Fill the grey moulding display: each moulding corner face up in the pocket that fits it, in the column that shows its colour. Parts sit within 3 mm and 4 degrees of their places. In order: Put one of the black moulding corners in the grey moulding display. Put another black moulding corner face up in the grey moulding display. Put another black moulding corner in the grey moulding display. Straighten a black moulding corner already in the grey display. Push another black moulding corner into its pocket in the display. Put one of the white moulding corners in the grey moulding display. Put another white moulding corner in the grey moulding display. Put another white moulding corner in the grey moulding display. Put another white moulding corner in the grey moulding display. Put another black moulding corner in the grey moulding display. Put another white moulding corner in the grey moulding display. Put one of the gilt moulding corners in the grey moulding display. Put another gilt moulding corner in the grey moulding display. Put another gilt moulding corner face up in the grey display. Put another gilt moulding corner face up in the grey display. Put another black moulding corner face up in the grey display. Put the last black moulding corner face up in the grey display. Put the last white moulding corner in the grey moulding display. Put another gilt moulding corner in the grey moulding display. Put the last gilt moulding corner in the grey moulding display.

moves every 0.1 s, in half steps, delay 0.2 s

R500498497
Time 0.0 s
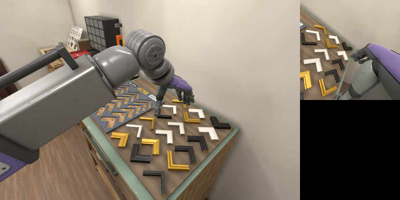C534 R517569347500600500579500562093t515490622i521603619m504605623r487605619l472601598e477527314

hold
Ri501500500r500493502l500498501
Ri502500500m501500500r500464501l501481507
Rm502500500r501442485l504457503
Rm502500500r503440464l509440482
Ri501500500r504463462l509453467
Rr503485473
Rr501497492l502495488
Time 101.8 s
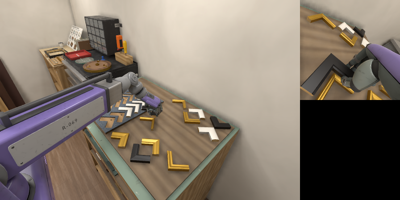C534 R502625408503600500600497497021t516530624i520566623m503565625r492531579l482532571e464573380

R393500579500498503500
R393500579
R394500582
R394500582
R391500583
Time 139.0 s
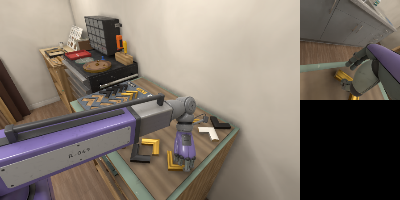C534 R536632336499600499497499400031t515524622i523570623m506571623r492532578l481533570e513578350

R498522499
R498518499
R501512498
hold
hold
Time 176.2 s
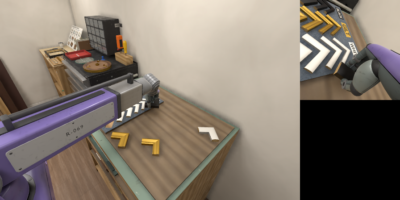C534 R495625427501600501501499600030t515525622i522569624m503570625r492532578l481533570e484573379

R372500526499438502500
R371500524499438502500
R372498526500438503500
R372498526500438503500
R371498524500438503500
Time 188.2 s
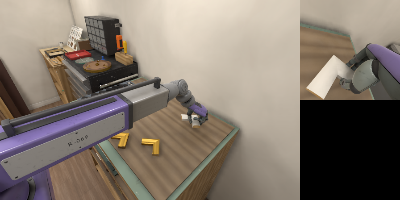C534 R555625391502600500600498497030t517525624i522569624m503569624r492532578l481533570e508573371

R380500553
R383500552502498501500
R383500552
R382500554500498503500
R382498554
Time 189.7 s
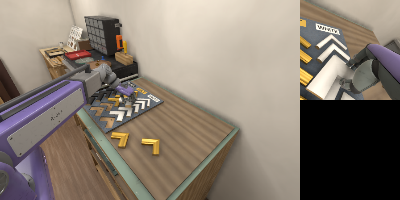C534 R467625431502600500600498499030t517525624i522569624m503569624r492532578l481533570e434573402

R501498498
hold
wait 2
R503498500
hold
hold
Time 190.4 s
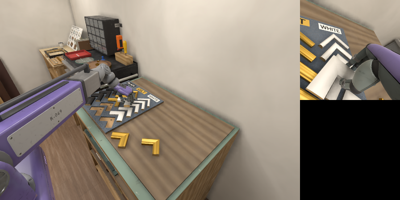C534 R466625431501600500600499500030t517525624i522569624m503569624r492532578l481533570e434573403

hold
B496499500
B486495500
B472491500
B459487500
B450484500
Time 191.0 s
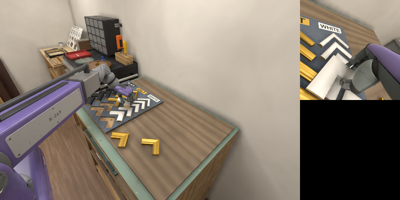C534 R465626430501600500600499500030t517525624i522569624m503569624r492532578l481533570e433573401

B447482500
B449483500
B455485500
B467489500
B481494500
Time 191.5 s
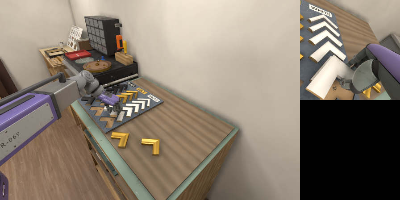C534 R450625406501600500600499500030t517525624i522569624m503569624r492532578l481533570e417573378

hold
hold
hold
hold
hold
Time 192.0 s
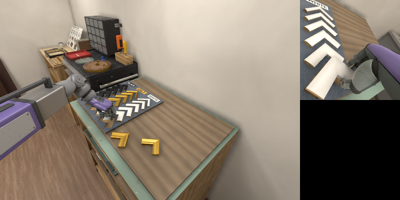C534 R444626399501600500600499500030t517525624i522569624m503569624r492532578l481533570e412573370

hold
hold
R501512498502500501500
R502528497504500501500
R503534495506500502500
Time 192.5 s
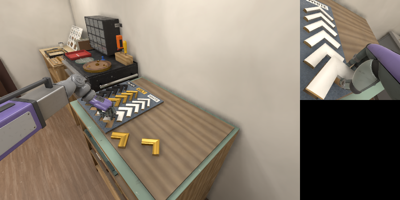C534 R444626398501600500600499500030t517525624i522569624m503569624r492532578l481533570e412573370

R502532497
R501524498
R501514498503500500500
R500508497
R500506497
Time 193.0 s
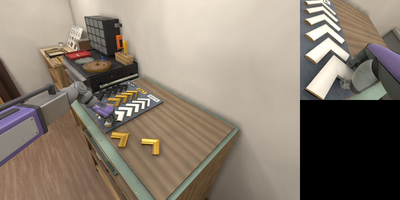C534 R445634398500600503600500500030t517525624i522569624m503569624r492532578l481533570e413580369

hold
hold
hold
Rt499503499i500494499m500495499
R501500498t501500500i500501500m501500500
Rt501500500i500501500m500501500
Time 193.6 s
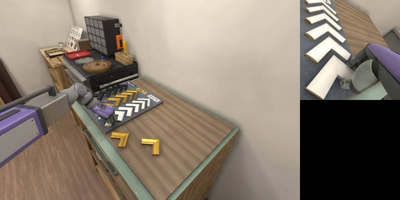C534 R445635398500600504600500500030t517524624i522569624m503569624r492532578l481533570e413581368

R500500497t500501500i500501500
Rt500500499i500501500m499502500
Rt500499500i500501500
Rt500496500i499505500m500505500
Rt499495499i500506499m501508499
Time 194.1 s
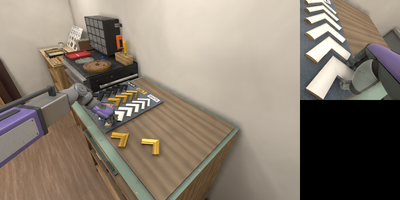C534 R445635398500600504600500500034t517522624i522571624m503570624r492532578l481533570e413581368

Rt498495498i501504499m501509498
Rt498497498i502500500m503505499
R501496498t499500499i502499500m502500500
R501486496i501500500m502498500
R501474496t500501500m501497500
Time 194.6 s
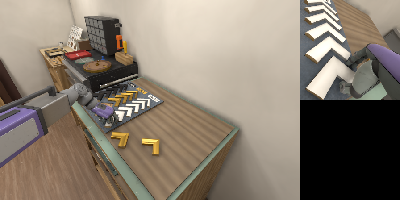C534 R445636398500600504600500500046t515517622i523576623m505579623r492532578l481533570e413581368

R501462496t500501500m500498500
R509456491
R534466475
R565480460497502500500
R588488444
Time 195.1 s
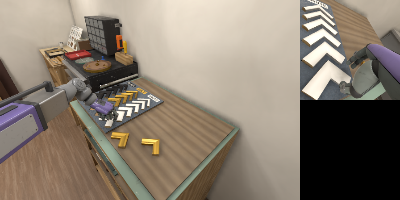C534 R446628397500600504600500500043t515518622i523576623m506576623r492532578l481533570e413575367

R595490437498502499500
R600494431500504497500
R599498432498504499500
R600500433498504499500
R601498432
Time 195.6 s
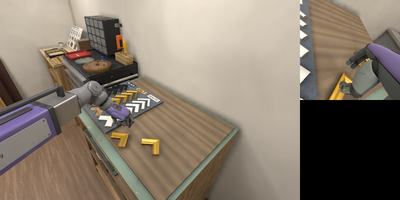C534 R470625381500600502600500497043t515518622i523576623m506576623r492532578l481533570e431573355

R602500430498504496500
R597504434
R588510440498502499500
R577518446498502499500
R554526462
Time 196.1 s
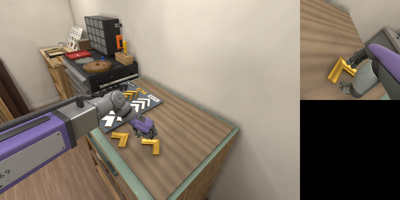C534 R497626364501600501600499495043t515518622i523576623m506576623r492532578l481533570e453573342

R529528479
R511518491
R503504495498502499500
hold
hold
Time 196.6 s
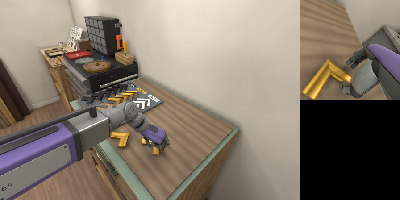C534 R507632357501600500600499494043t515519622i523576623m506576623r492532578l481533570e463578336

R500508500t500501500i500498500m500498500
R500520500t500503500l501500500
R498524499501500498500t500510499i500495500m500495499r500499497l501499498
R498522499t499500500i500499500m500499500r499500500l501500500
R500516497t500498500m500501500l500500501
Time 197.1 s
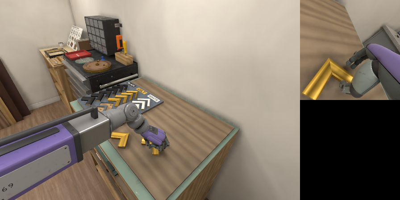C534 R507635357501600499600499493039t515520622i523575623m506574623r492532578l482533570e463580336

R500510497i500502500r500500501
R500506497
hold
hold
hold
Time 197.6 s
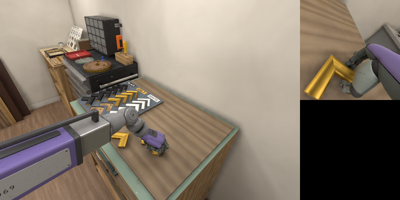C534 R507638357502600500600498493039t515520622i523575623m506574623r492531578l481532570e463584336

Rt501512500i498494500m498493501
hold
Ri498494500m498492500
Rt501507500i499494500m499491499
Rt501511499m500490498
Rt502515498i500494500m500489498
